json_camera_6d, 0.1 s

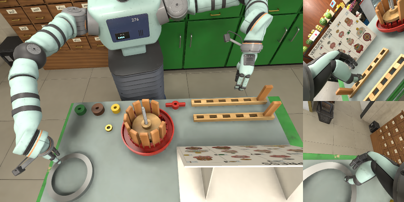R -354 215 660, 28 72 63, -64 -35 69, 31, tips 13 17 105, 20 61 105, 6 61 105. L 319 -66 650, 8 59 80, 17 -80 57, 26, tips 13 -20 105, 20 -58 105, 6 -58 105. Base. Camera 686, -8 -59 -80
{"right": {"position": [-0.354, 0.215, 0.660], "rotation": [-0.718, 0.594, -0.362, -0.636, -0.350, 0.688], "gripper": 0.031, "thumb": [0.013, 0.017, 0.105], "index": [0.020, 0.061, 0.105], "middle": [0.006, 0.061, 0.105]}, "left": {"position": [0.319, -0.066, 0.650], "rotation": [-0.983, -0.089, 0.160, 0.166, -0.802, 0.574], "gripper": 0.026, "thumb": [0.013, -0.020, 0.105], "index": [0.020, -0.058, 0.105], "middle": [0.006, -0.058, 0.105]}, "base": [0.000, 0.000, 0.000]}

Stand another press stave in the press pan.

{"right": {"position": [-0.354, 0.215, 0.660], "rotation": [-0.718, 0.594, -0.362, -0.636, -0.350, 0.688], "gripper": 0.031, "thumb": [0.013, 0.017, 0.105], "index": [0.020, 0.061, 0.105], "middle": [0.006, 0.061, 0.105]}, "left": {"position": [0.383, -0.074, 0.656], "rotation": [-0.992, -0.033, 0.119, 0.097, -0.806, 0.584], "gripper": 0.026, "thumb": [0.013, -0.020, 0.104], "index": [0.020, -0.059, 0.105], "middle": [0.006, -0.058, 0.105]}, "base": [0.000, 0.000, 0.000]}
